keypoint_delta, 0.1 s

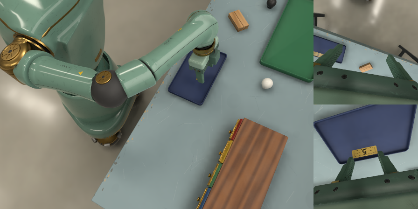R 88 786 458, 11 99 -7, 49 1 87, 59. L 17 637 726, 0 100 0, 36 0 93, 110. Base. Camera 844, -8 91 40, 100 9 0

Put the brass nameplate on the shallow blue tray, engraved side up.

R509524510482502516478502508 L500500500 B500500500
